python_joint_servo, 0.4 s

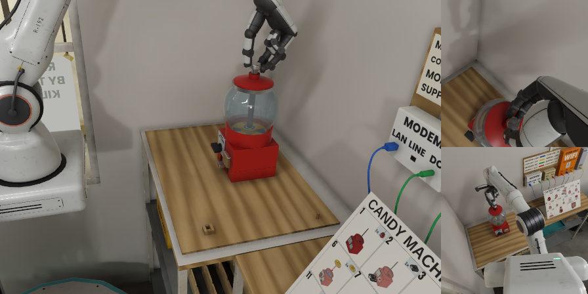R joints -6 21 74 -21 79 -26, 673 91 359, -33 -4 -94, 93 15 -33, 24, tips 21 44 176, 34 87 178, 8 90 177, -14 60 80, -31 59 72. Torso joints 589. Base. Camera 247 -882 701, 28 81 -51, 95 -30 5
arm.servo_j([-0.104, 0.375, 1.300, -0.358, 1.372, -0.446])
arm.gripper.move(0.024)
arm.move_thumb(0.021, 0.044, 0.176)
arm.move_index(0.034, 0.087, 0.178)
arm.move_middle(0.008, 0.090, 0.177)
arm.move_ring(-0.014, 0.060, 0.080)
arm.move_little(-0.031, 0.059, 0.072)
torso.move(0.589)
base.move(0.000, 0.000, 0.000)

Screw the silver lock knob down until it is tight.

arm.servo_j([-0.162, 0.360, 1.321, -0.633, 1.457, 0.351])
arm.gripper.move(0.009)
arm.move_thumb(0.023, 0.059, 0.172)
arm.move_index(0.032, 0.082, 0.176)
arm.move_middle(0.008, 0.082, 0.175)
arm.move_ring(-0.015, 0.061, 0.079)
arm.move_little(-0.030, 0.059, 0.072)
